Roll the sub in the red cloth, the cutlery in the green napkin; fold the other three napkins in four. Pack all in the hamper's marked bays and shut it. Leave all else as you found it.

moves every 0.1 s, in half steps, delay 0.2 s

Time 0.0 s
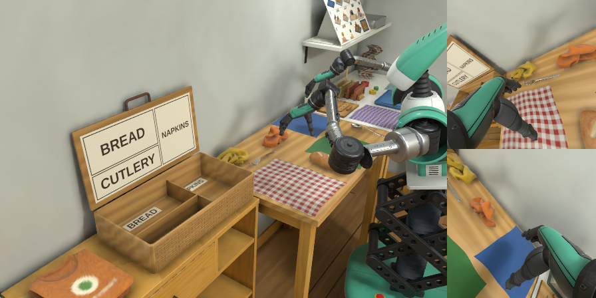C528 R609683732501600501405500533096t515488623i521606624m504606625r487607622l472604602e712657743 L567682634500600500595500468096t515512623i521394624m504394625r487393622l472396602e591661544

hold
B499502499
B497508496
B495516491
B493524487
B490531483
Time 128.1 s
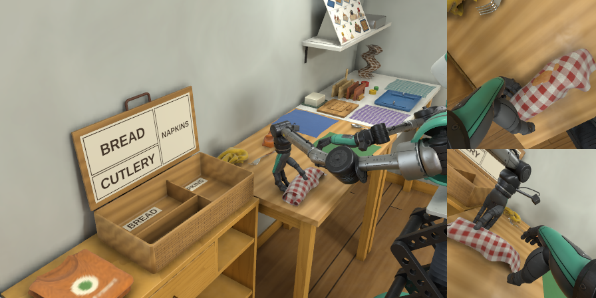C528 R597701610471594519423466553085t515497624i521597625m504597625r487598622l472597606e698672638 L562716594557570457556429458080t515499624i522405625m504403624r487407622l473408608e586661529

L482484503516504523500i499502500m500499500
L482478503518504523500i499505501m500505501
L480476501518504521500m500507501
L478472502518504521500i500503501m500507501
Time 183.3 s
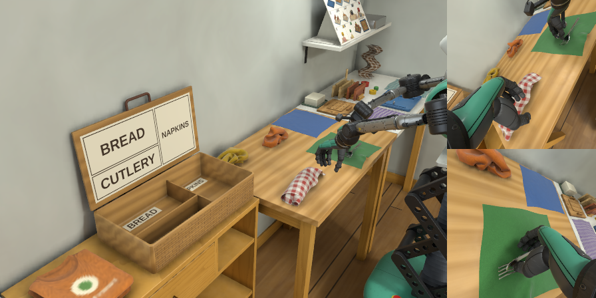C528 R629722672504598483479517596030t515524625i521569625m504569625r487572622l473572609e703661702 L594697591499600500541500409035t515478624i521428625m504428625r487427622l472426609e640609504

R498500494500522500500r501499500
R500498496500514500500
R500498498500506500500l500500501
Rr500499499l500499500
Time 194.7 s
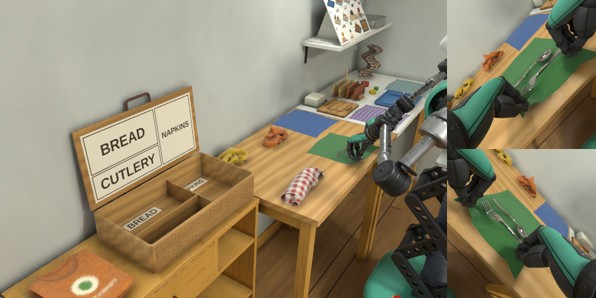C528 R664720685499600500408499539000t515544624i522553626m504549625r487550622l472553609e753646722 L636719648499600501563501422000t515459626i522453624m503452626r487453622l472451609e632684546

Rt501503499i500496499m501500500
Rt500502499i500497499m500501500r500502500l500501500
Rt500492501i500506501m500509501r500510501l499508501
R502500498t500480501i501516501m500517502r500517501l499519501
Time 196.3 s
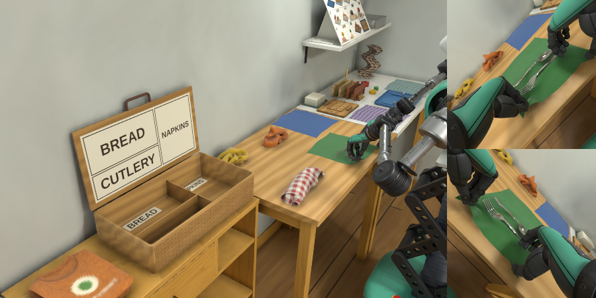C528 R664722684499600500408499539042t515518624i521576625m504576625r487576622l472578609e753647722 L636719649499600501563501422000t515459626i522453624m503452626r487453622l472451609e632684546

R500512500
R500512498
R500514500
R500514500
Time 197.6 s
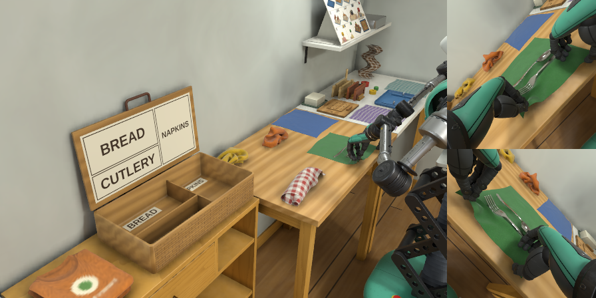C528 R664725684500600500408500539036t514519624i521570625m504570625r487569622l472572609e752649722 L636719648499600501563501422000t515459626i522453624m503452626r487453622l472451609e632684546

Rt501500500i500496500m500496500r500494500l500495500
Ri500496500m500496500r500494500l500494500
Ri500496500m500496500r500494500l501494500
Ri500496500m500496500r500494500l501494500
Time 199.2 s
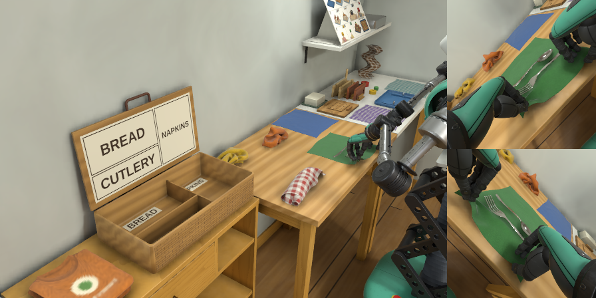C528 R664725684499600500408499539014t514519624i521548625m504549625r487547621l472549610e752649722 L636719648499600501563501422000t515459626i522453624m503452626r487453622l472451609e632684546

Rt502525495i499492497m500497498
Rt503526493i499490495m501494498
Ri499491496
Rt502517495m500495499
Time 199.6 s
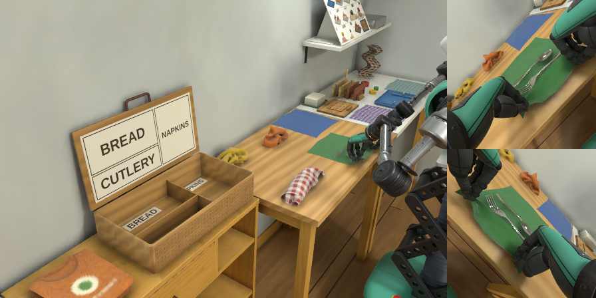C528 R664726684500600500408500539000t515534622i523544623m505546623r487547621l472549610e752649722 L636719648499600501563501422000t515459626i522453624m503452626r487453622l472451609e632684546

Rt502516495i496494497
Rt502517495i496494497
Rt503517494
Ri497493497
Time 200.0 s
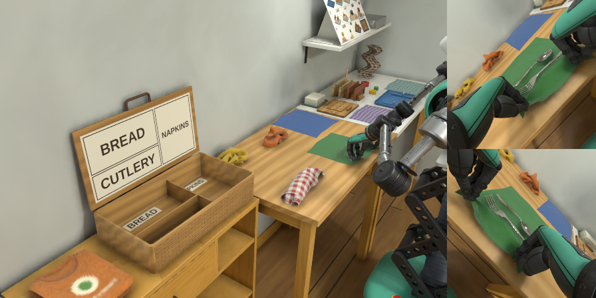C528 R664726684499600500408499539000t514535623i522543623m504545624r487547621l472549610e752649722 L636719648499600501563501422000t515459626i522453625m503452626r487453622l472451609e632684546

Rt503517494
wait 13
R500496502
R500488504
R498482502
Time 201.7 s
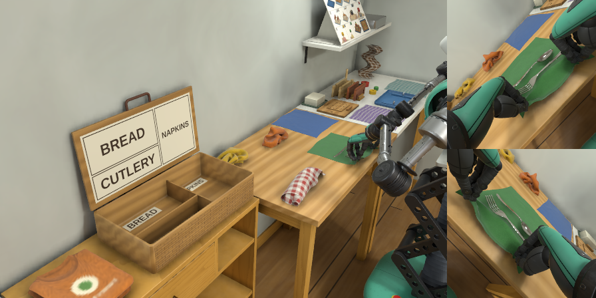C528 R664726684499600500408499539000t513535623i521545624m503545624r487547621l472549610e752649722 L636719648499600501563501422000t515459626i522453625m503452626r487453622l472451609e632684546

R498480502
R498478500
R498480500
R500488500
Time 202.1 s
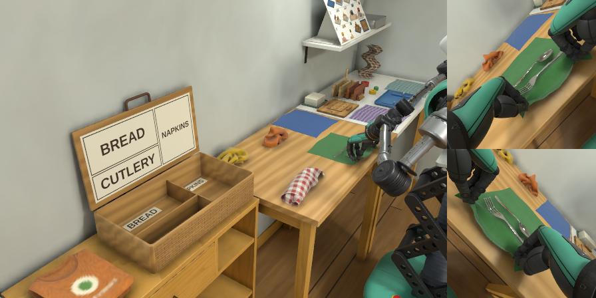C528 R664722685499600500408499539000t513536623i521545624m503545624r487547621l472549610e753648722 L636719649499600501563501422000t515459626i522453625m503452626r487453622l472451609e632684546

hold
hold
hold
hold
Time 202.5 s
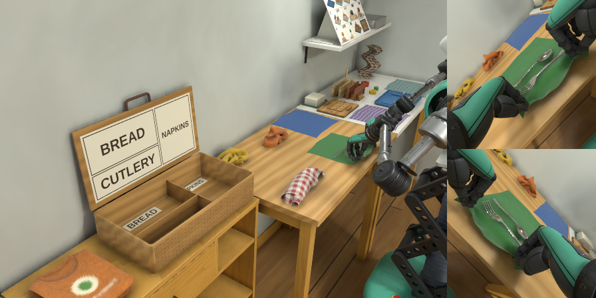C528 R664720685499600500408499539000t513536623i521545624m503545624r487547621l472549610e753647722 L636719649499600501563501422000t515459626i522453625m503452626r487453622l472451609e632684546

hold
R500498500
hold
R498494502500500498500 L498496502498500500500
R492488507498500496500 L494488504496500496500
R489484509497500492500e484484505 L489484509494500494500
R487482511497500492500 L487484509494500494500
R485484511497500492500 L487484511494500494500
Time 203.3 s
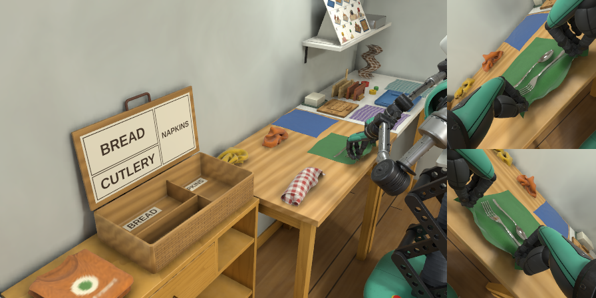C528 R663718686502600499408502539000t513536623i521545624m503545624r487547621l472549610e752645722 L635717649501600498563498422000t515459626i522453625m503452626r487453622l472451609e631683548

R485488511497500490500 L487488511492500495500e486492523
R485492511497500490500 L485492513492500495500
R483494513495500488500 L483494513489500493500
R481496515495500486500 L481496515489500491500
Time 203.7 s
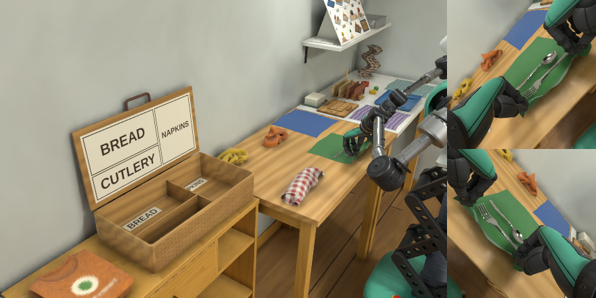C528 R659716688510599496409510539000t513536623i521545624m503545624r487547621l472549610e748643723 L632715652506599492563490423000t515459626i522453625m503452626r487453622l472451609e628682553

R477498516495500484500 L479496516489500491500
R475498516495500486500 L479498518487500489500
R475496516493500486500 L477498518487500491500
R477498518493502486500 L477498518489500491500
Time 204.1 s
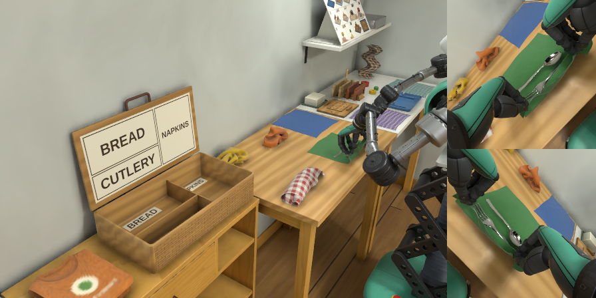C528 R656715691519598493410520539000t513536623i521545624m503545624r487547621l472549610e742642723 L628714655512598484562480424000t515459626i522453625m503452626r487453622l472451609e627681560

R477498518495502486500 L477498518489500491500
R477500518495500486500i499490495 L477500518489500491500
R477502516495500486500 L477502518489500491500
R479506516495500486500 L477506518489500491500
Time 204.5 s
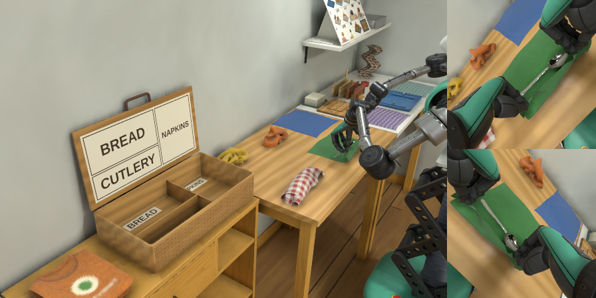C528 R651715694529595488413531538000t513536623i520546624m503545624r487547621l472549610e735642723 L624714658519595476560469426000t515459626i522453625m503452626r487453622l472451609e625679568

R479510516495500486500i502489495 L479510516489500491500
R477512516495500488500e463498493 L479514516489500493500
R477514516495500488500 L479516518489500493500
R477516516495500488500 L479518516489500491500
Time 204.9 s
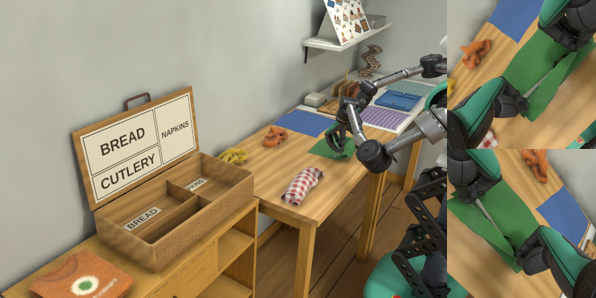C528 R647717698539591483417542536000t512536622i518547624m503545625r487547621l472549610e728642721 L619716662526591467557458429000t515459626i522453625m503452626r487453622l472451609e625678575

R479520516495500486500 L479520516489500491500
R483516511497500490500 L483516513492500495500
R492508507 L490508507
R498502502500500500500
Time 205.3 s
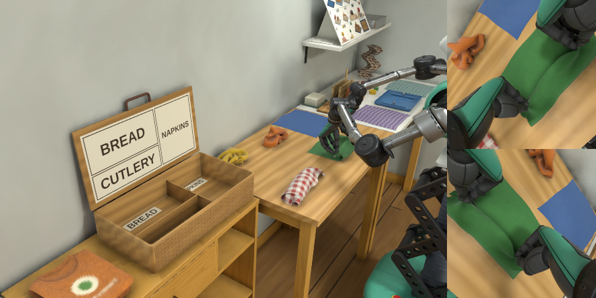C528 R643720700546587480420550534000t512536622i518547624m503546625r487547621l472549610e721644719 L616720664531587461554450432000t515459626i522453625m503452626r487453622l472451609e625676582

hold
hold
hold
hold
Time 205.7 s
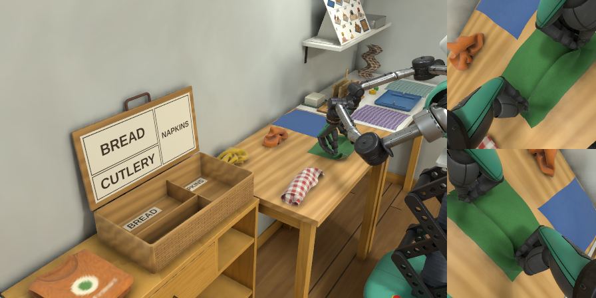C528 R643721701546587480420550534000t512536622i518547624m503546625r487547621l472549610e720644719 L616720664531587461555450433000t515459626i522453625m503452626r487453622l472451609e625676583

Rt505511497i502494498m501501499r500505501l499504500 Lt502482493i499504498m501502497r500495501l499495501
Rt504497500i502508501m500515501r499515502l498512501 Lt501502498i500490501m501490499r499484501l498485502
Rt503485502i502524502m500524501r500524501l499523501 Lt500516500i501478501m500479500r499476500l499478501
Rt502482502i502526500m500519501r500523500l500518500 Lt500523500i500478500m501475501r500483499l501480499
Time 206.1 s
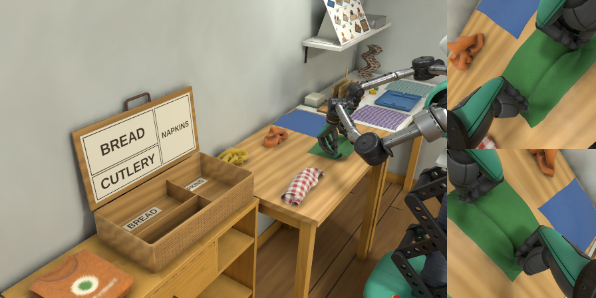C528 R643721701546587480420550534003t514535622i520551625m503555625r487557623l471558610e720644719 L615720664531587461555450433000t515458624i522446626m503446625r487442623l470441610e625676582

Rm501513500r501512499l501510499 Lt500520500i499484500m501484500r501491499l502488499
Rt500495500m501507499r501505499l502507499 Lt500510499m501494499r501494499l502494499
Ri500502500
Rm500502500 Lr500497500
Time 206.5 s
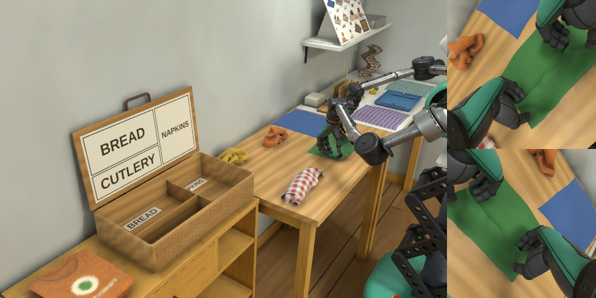C528 R643721701546587480420550534039t515519624i521574625m504573625r488575622l472575610e720644719 L615720664531587461555450433039t515480624i521426626m504426626r487427621l473424609e625676582

Ll500499500
hold
R500498502
L498498500
R500498502
R500498502 L496498500
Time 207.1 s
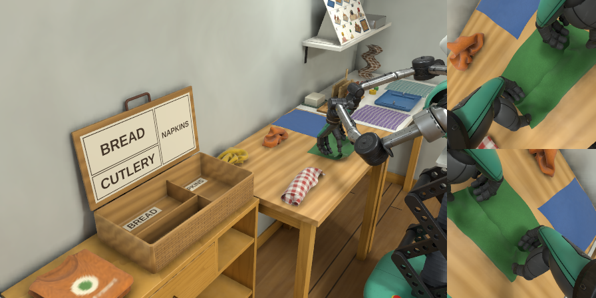C528 R643721701546587480420550534040t515519624i521574625m504574625r488575622l473576610e720644719 L615720664531587461555450433040t515481624i521426626m504426625r487425621l473423609e625676583

R498496504 L496498500
R498496506 L494498500
R496496506500498502500 L492496501502500502500
R495496508502498506500 L488496501504502504500
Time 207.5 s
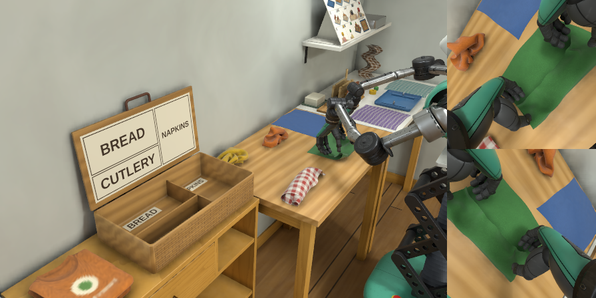C528 R643720702546587480420550534040t515519624i521574625m504574625r488575622l473576610e720644719 L614720664531587461555450433040t515481624i521426626m504426625r487425621l473423609e625675583

R491496515505498508500 L484494503506504506500
R489494519505498510500 L480494505508504505500
R488492521503496510500 L479492508508502505500
R487492519503496510500 L478492506508504505500
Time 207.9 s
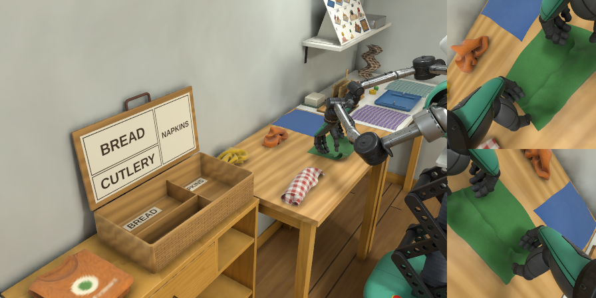C528 R640719705541590484417544534040t515519624i521574625m504574625r488575622l473576610e721643719 L610719665527590465555456429040t515481624i521426626m504426625r487425621l473423609e624675582

R487492517503490510500 L480492507511512507500
R489490515503480514500 L482490507513520507500
R493488515503474516500 L484488507514524505500
R495486514503474516500 L486486507514526505500
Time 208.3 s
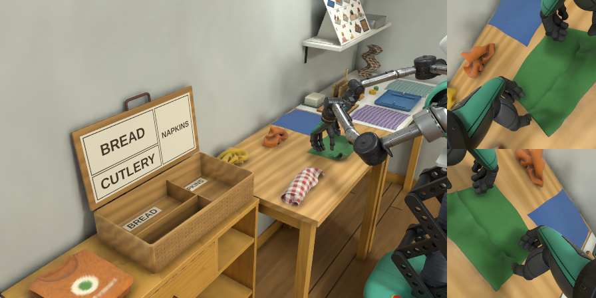C528 R638718709536593488412538528040t515519624i521574625m504574625r488575622l473576610e723643720 L606717667520593469551463422040t515481624i521426626m504426625r487425621l473423609e623674580

R493486515501474516500 L486486505515526507500
R493486515501474516500 L484484505515526507500
R493486515501474516500e518494505 L486486507514526505500
R495488514503474516500 L486488507514526505500
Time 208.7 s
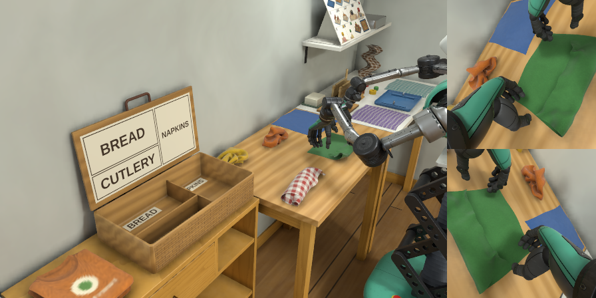C528 R636715713525597496404525508040t515519624i521574625m504574625r488575622l473576610e728643721 L603714669510597477534475409040t515481624i521426626m504426625r487425621l473423609e622674576

R493490513503472516500 L488490507515528507500
R495494510501472514500 L488494505514528505500
R491494509499472512500 L486496507512528503500
R491498509499468508500 L486498507510532499500
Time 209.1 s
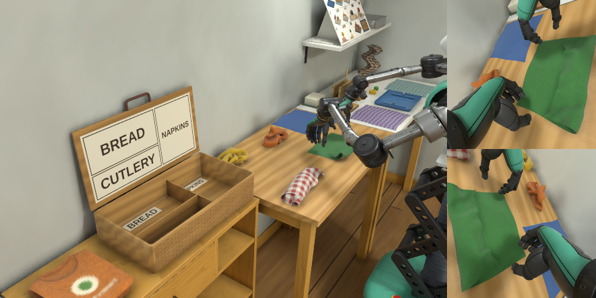C528 R634714715516599501402516491040t515519624i521574625m504574625r488575622l473576610e731643722 L600713671503599484518484403040t515481624i521426626m504426625r487425621l473423609e621673573

R491500509498464506500 L489498509508536499500
R491500509496464506500 L489500509506536500500
R491500509496464506500 L489500509506536500500
R491502509496464506500 L490500507506536498500
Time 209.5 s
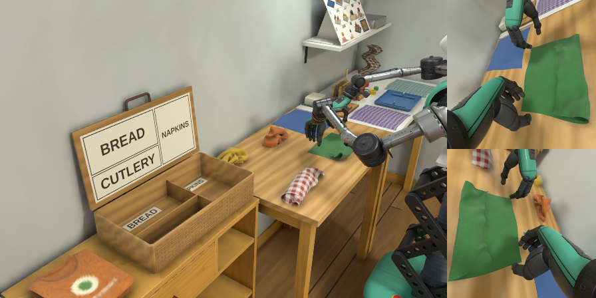C528 R632713717510599502406510467040t515519624i521574625m504574625r488575622l473576610e730645721 L597713673500599490493490401040t515481624i521426626m504426625r487425621l473423609e620672575

R490502507498464506500 L490502507506536498500
R492504507498464504500 L488502507508534497500
R492504507498464504500 L491504509508534497500
R491506509498464506500e465506487 L491504509506536500500
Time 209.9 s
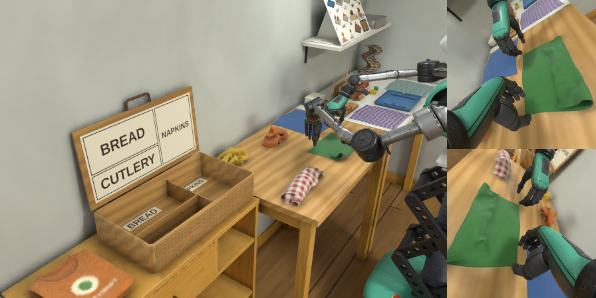C528 R630714718505600502418506444040t515519624i521574625m504574625r488575622l473576610e725648719 L595713674499600494468495405040t515481624i521426626m504426625r487425621l473423609e620669580

R493508509498464506500 L491506509506536500500
R493508509496466504500 L490508507506534500500
R496508504498476502500 L494506504504524500500
R498502500 L498500502
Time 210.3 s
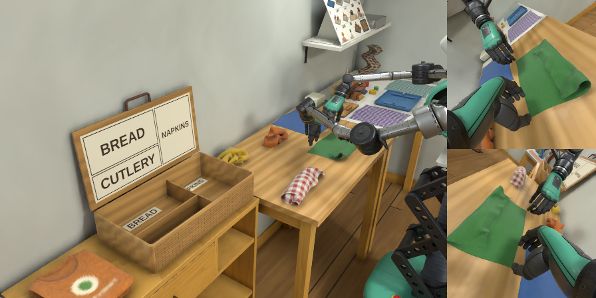C528 R628716720501600500436500423040t515519624i521574625m504574625r488575622l473576610e717650716 L593715676500600499443499418040t515481624i521426626m504426625r487425621l473423609e621666587

L500500500500502500500
L502498500
hold
hold
